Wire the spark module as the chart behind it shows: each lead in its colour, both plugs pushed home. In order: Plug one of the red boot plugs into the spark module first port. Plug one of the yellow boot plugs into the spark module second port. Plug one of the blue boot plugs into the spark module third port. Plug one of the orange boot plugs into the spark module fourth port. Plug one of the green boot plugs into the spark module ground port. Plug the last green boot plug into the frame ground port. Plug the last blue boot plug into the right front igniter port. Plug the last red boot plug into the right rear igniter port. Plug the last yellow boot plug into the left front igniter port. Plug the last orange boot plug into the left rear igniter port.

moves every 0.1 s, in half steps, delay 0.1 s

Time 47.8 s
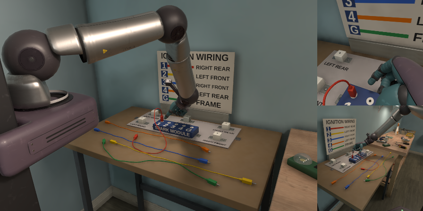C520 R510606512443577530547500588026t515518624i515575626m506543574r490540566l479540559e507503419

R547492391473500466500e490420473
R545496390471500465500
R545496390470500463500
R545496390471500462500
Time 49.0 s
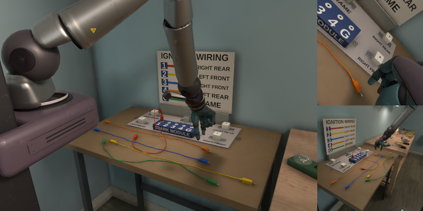C520 R537605453507599485551509586026t515518624i515575626m506543574r490540566l478539560e506477392

R542506390482500457500
R542512390482500457500
R543520393482500457500
R541534399482500457500e515560445
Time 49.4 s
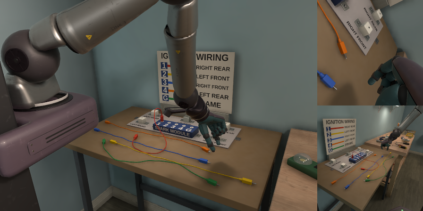C520 R547607432532591474553506585026t515518624i515575626m506543574r490540566l478539560e508481376

R539546408480500459500e519574457
R538552424480502459500e522584474
R535548444483502463500
R525538466487502471500
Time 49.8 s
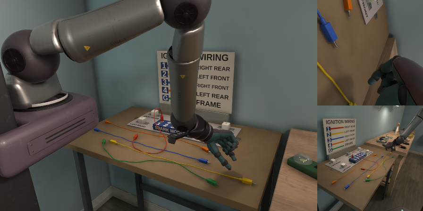C520 R555614416554576464554502584026t515518624i515575626m506543574r490540566l478539560e511493368

R517526480491500479500
R507514490
R501506496497500493500
R498500499
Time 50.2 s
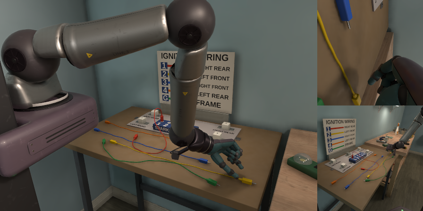C520 R559618413562567460554500584026t515518624i515575626m506543574r490540566l478539560e514502369

hold
R498498499500500500500
R500498497t500505500i500493500
R507504493
R514512488t500505500i500493500
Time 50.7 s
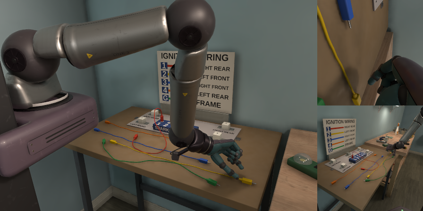C520 R559619413562567460554500584025t515519624i515574626m506543574r490540566l478539560e514503369

R522522484t500504500i500493500
R523526482499500502500t500504500i500493500e501522486
R518522486t500504500i500493500e501520488
R510514490t500505500i501492500
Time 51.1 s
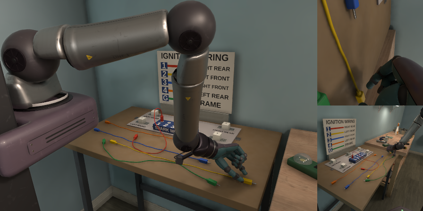C520 R562622410562567459554500584015t515525625i515565626m506543574r490540566l478539560e514506368

R504508495t500505500i501493500
Rt500505500i501492500
Rt500505500i501492499
Rt500501500
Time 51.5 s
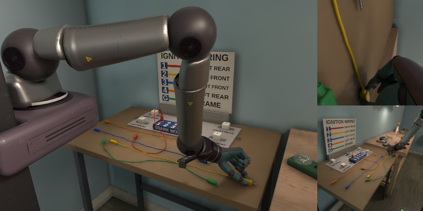C520 R564624409562567459554501584005t515530625i516557626m506544574r490540566l478539560e514508367

Rt500506498i501493497m500500499r500500499l501500499
Rt501509497i502491496m500500497r500500497l501500497
Rt501509497i501494497
Rt501508498m500500497r500500497l501500497
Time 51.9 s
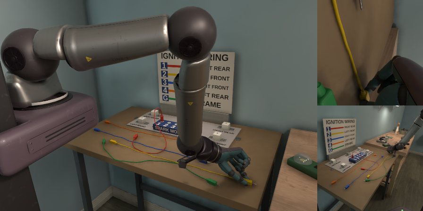C520 R564624409562567459554501584004t515530625i516554626m506544573r490540565l479539559e514508367

Ri501493498m500500497r500500497l501500497
Rt501506499m500500497r500500497
hold
Rm500500497r500501498l500501499
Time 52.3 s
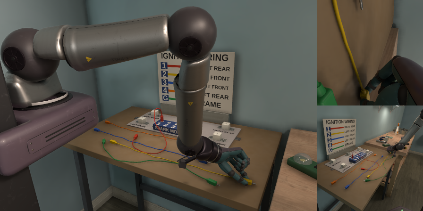C520 R564624409562567459554501584003t515531624i516555626m506544569r490540561l479539555e514508367

hold
R497498500
R496498502t501507498m500501498r499501499l500501499
hold
hold
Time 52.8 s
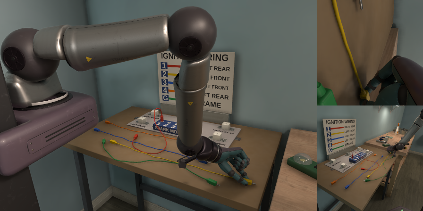C520 R564624409562567459554501584004t515531625i516555626m506544566r490541560l479540554e514508367

Rr500501499
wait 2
R497488500t501509498i501491497r500501499l500501499
R496472502502500501500t501510498m500500499r500501498
R493446510504498505500m500500498l500501498
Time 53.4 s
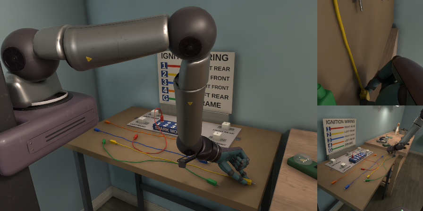C520 R564624409562567459554501584004t515531624i516555626m506545565r490542558l479541553e514507367

R486428522507498510500t501510497e485424494
R474428550515498521500i502490497r500501499e483422503
R461442578519498528500e485430514
R452458601521498535500e489444529
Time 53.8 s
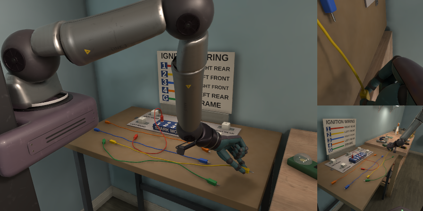C520 R562614413558572463554500584003t515532624i516555626m506545563r490543557l478542551e512496367

R448470610523498536500
R446476612523498536500
R448478610525498538500
R448480610525498538500e496476546
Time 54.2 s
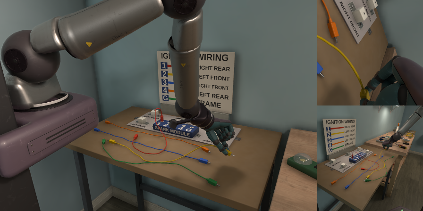C520 R553608432541588474553500585003t515532624i517555626m506545563r490543556l478542551e510487373

R449478611523498536500e496480546
R448480610522498538500
R449480609522498538500
R449480609525496538500
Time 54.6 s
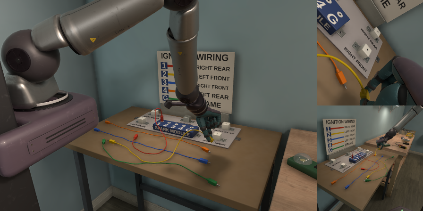C520 R541605455517598489551501586003t515532624i517555626m506545563r490543556l478542551e509483385

R449480609523498536500
R449482609523498536500t502509498m500500499
R448482610522498538500
R448482610522498538500i501490496
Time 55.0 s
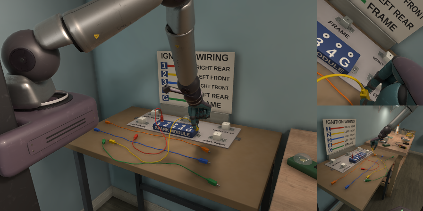C520 R533602473497600502550500586003t515532624i517555626m506545563r490543556l478542551e508481395

R449482611522498538500
R449482609522498538500
R449486609522498538500e490532569
R448494606522498538500e496548561
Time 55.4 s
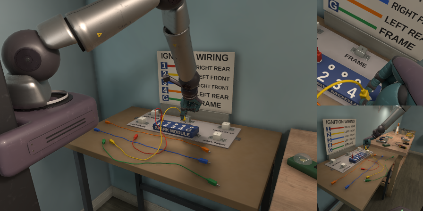C520 R523599494473595515549500587004t516531624i516555626m506545562r490543556l478542551e505483409

R449506599522498538500e501564553
R456528574521498535500t502511497e511584535
R465544549520498534500t502513496i502488496
R477544525516498526500t502515496i502486495
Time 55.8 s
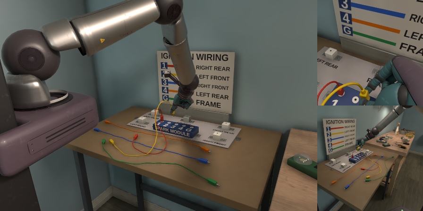C520 R513600512452584525547501588004t516531624i516555626m506545562r490543556l478542551e504492419

R486534512512500518500t502512496i502488495
R492518504t501509498i501490497
hold
hold
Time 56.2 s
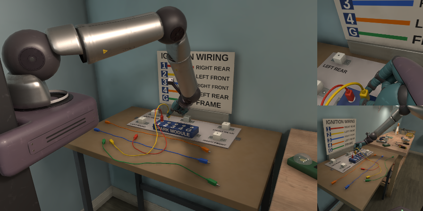C520 R510606516441574531547500588003t516531624i516555626m506545562r490543556l478542551e507505419

R500498497i502490496
hold
hold
hold
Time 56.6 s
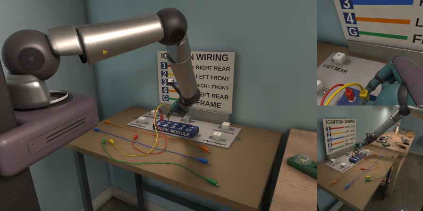C520 R510607516441574531547500588004t516531625i516554626m506545562r490543556l478542551e507505419

hold
hold
hold
R498500499
R499502502499500502500
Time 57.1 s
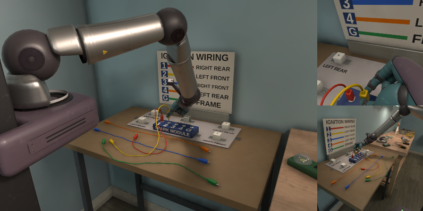C520 R510607516441574531547500588004t516531625i517554626m506545562r490543556l478542551e507505419

R500506503496500502500
R500508503496500502500
R500510500
R500510500
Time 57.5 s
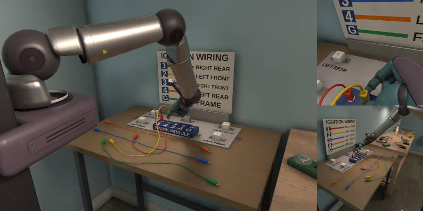C520 R510608516440574530547502588004t516531625i517554626m506545562r490543556l478542551e506505421

R498510499
R498508499t502510497i501491497
R498508499
R500508497
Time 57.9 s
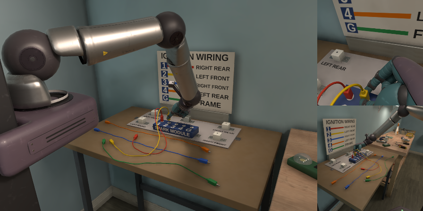C520 R510610516440574530547502588004t516531624i516555626m506545562r490543556l478542551e506507422

R500508497
hold
Rt500511497i502488496
R498498499t500513496i502486495
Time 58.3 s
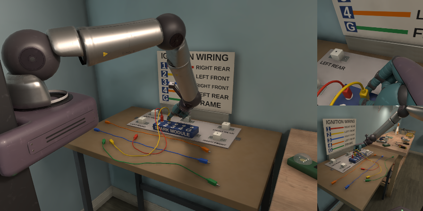C520 R510611516440574530547502588003t517532624i516555626m506545562r490543556l478542551e506508422

R497498498t500514496
hold
hold
hold
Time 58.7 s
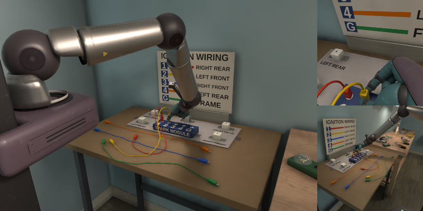C520 R510611516440574530547502588003t516532624i516555626m506545562r490543556l478542551e506508422

hold
R497498498504500498500t502518494i504481492m500500501
R495498496508500496500t503528488i506471485
R496502495t504532485i507468482
R498506496t502524491i505476489m500501499r499500499
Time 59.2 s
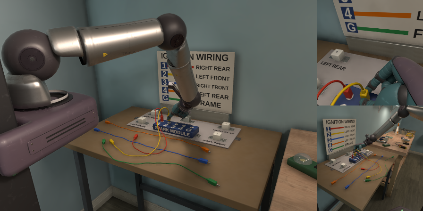C520 R510610516441574531547500588002t516532624i516554626m506545563r490543556l478542551e507508420

R497510498t501517494i503482492
R497512498t501520492i504478490m500500499
R495516496t502525490i505474488
R495518496t502528488i506471485
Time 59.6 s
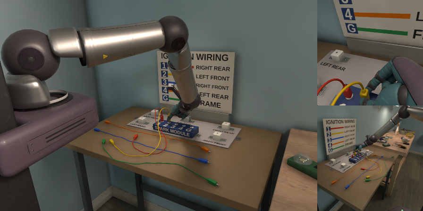C520 R510611516441574533547498588003t516532624i516554626m506546562r489543556l478542551e508510419

R495520496t503532486i506468482
R495522494t503535483i507465479
R495526494t504536482i508463477
R493528493t503536482
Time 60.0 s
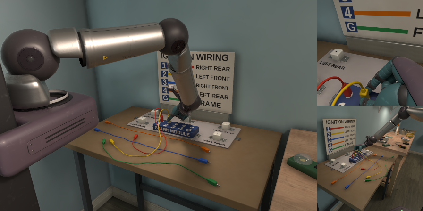C520 R510612516441574533547498588002t517533624i517554626m506545562r489543556l478542551e508512419

hold
hold
hold
hold
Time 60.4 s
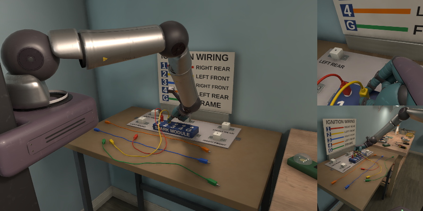C520 R510614516441574534547498588001t517533624i517554626m506545562r489543556l478542551e508513419

hold
R494512495
R495506496
R495500496
R497494498
hold
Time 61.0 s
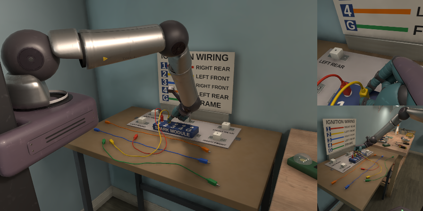C520 R510614516441574533547498588002t517533624i516554626m506545562r489543556l478542551e508513419

hold
Rt504533485i507465480
Rt504527489i506470485
Rt504531486i507467481
Rt503525490i505473486
Rt501509498i502490497
Rt500499500i500501500
Rt500497500i499503500
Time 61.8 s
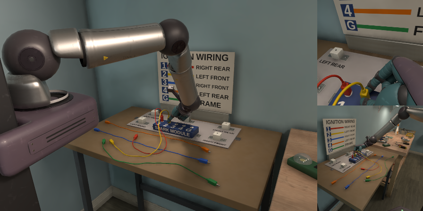C520 R510613516442574533547498588002t516533624i517555626m506545562r489543556l478542551e508512419

Rt500495499i499504499
Rt500484500i499518498m500499505r500498504l500498504
Rt499486500i499523497m500499504r500499504l500499503
Rt499491501i499516499m500499508r501498507l501498506
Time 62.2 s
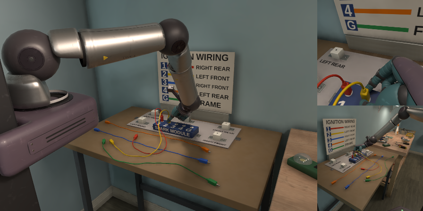C520 R510613516441574533547498588011t516527624i516562626m506545563r489543556l478541551e508512419

R498498499i500504500m500500506r500500504l501500503
Rt500501500m500500506r500500504l500500503
Rt500501500i500497501m500500504r500500502l500500502
Rr500500502
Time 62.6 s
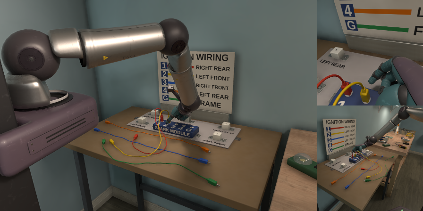C520 R510613516441574532547498588027t515518624i515576625m506544571r490541563l478540557e508512419

Rm500500502
R502494497r500500501l501500501
R507486493r500499501
R517476483
R524468473498500496500r500499501l500499501
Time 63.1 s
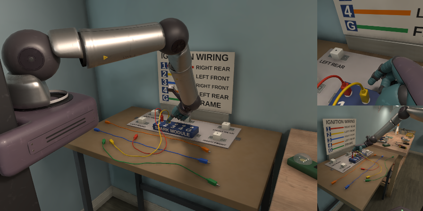C520 R510612516441574533547498588026t515518624i515575625m506544574r490541565l479540559e508511419

R529464459492502487500
R527466448488502476500
R521474436482502467500
R511486429480502463500
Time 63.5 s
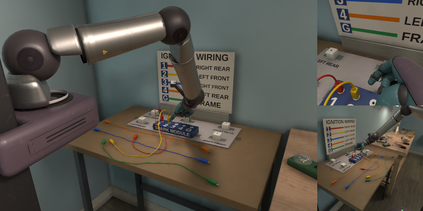C520 R516607509447579530548499588026t515518624i515575625m506544574r490540566l478539560e509502415

R507494426476502461500
R503498424476504461500
R502496425476504461500
R503496424476504461500
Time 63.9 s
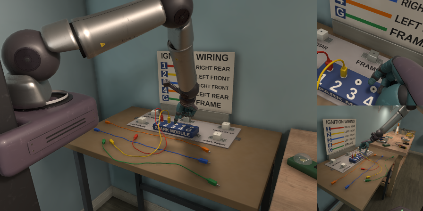C520 R519606496468593520549499587026t515518624i515575625m506544574r490540566l478539560e509492406

R502492425476502461500
R502492425475502460500e505488445
R502492425475502460500
R504494426476504461500
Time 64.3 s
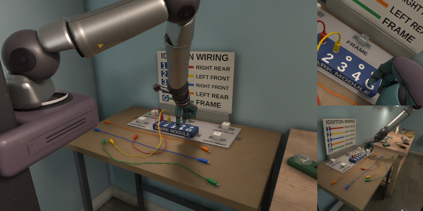C520 R520605482492599506551499586026t515518624i515575625m506544574r490540566l478539560e511490393

R505498425475504462500
R504502426475504462500
R504510426474504461500e497496510
R503516428474504461500e502510514
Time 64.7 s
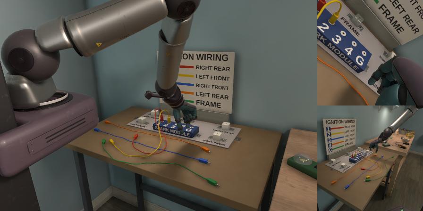C520 R523605469515598491553500585026t515518624i515575625m506544574r490540566l478539560e511488390

R503526431474504461500e505522528
R505534435474504461500e506532539
R509542440474502461500
R513546445475502462500
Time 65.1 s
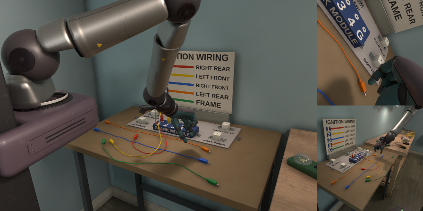C520 R524609456537589476554500584026t515518624i515575625m506544574r490540566l478539560e511491394

R516542455475504462500
R516536467477504466500
R512526479482504474500e497548545
R509518487486502482500
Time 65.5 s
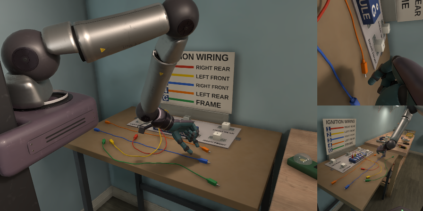C520 R528616447555574463556500583026t515518624i515575625m506544574r490540566l478539560e512500404

hold
R501502496496500495500
hold
hold
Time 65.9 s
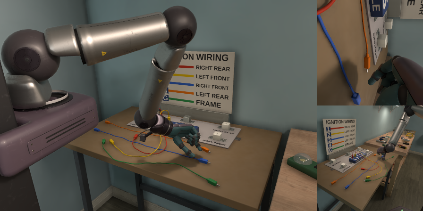C520 R530618445561567457557501582026t515518624i515575625m506544574r490540566l478539560e511505408

hold
R507508493t500505500i500495500
R517516487
R523524482i500495500
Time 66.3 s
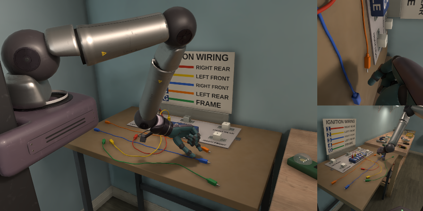C520 R531619444561567457557501582021t515521624i515572625m506544574r490540566l478539560e512506407

R523528482503500500500t500504500i500495500
R518524486t500504500i500495500
R513518489t500504500i500494500
R506508495500500500500t500504500i500494500
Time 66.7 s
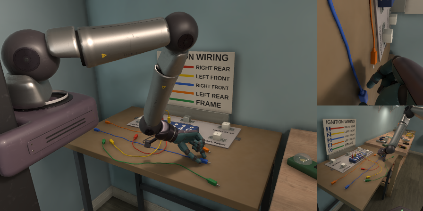C520 R534623442561567458557500582015t515525624i515567626m507544574r490540566l478539560e512508406

Rt500504500i500494500
Rt500504500i501494500
Rt500504500i501494500
Rt500504500i501494500
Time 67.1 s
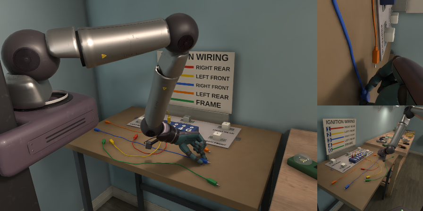C520 R535624442561567458557500582007t515530624i516560626m507544574r490540566l478539560e512509406

Rt500505500i501494500
Rt500503500i500496500
Rt500505498i501493497m500500499l501500499
Rt501510496i502489495m500500497r500500497l501500497
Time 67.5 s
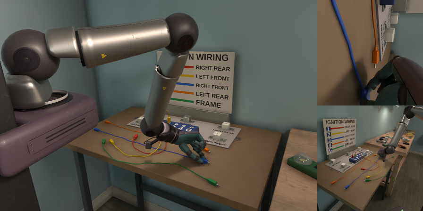C520 R535624442561567458557500582004t515532625i516557627m506544574r490540566l478539560e512509406

Rt501508497i502492496
Rt501507498i501494498m500500497r500500497
Rt501508498i501493498m500500497r500500497l501500497
R498492499t501509498i501492498m500500497
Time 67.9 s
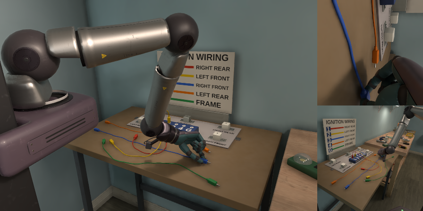C520 R535624442561567458557500582003t515532624i516556625m507544571r490540563l479539557e512509406

R498482499i501491497m500500497r500500497
R499464502505500504500m500500497r500500497l500500498e501468481
R498448506510500510500m500500497l500501498e501448468
R496436519519498518500e500432448
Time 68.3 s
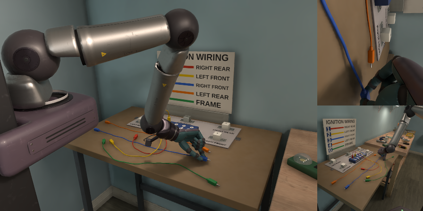C520 R535621442560568459557499582003t515532624i516556626m507544567r490540560l479539554e512506405

R494434533524496525500m500500497r500501498l500501498
R491444550529496528500
R489458563529494531500
R489470571531494532500m500501498r500501499l500501499
